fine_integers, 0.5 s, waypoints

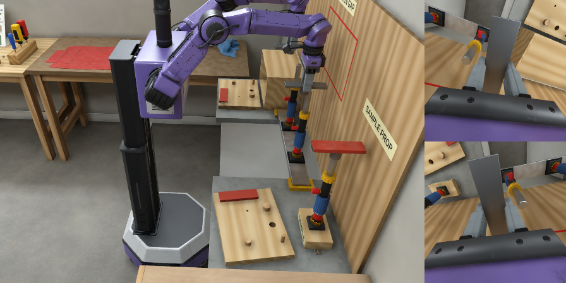R 585 -180 1214, 1 0 -100, 1 100 0, 35. L 580 179 1219, -1 0 -100, -16 99 0, 35. Base. Camera 283 -1321 1808, -2 80 -60, 100 4 1
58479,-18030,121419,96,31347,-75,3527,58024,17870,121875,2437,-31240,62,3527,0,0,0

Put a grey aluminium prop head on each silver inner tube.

61873,-12287,120240,77,31306,-9,23,61904,11977,120287,144,-31420,44,20,-1,0,-1
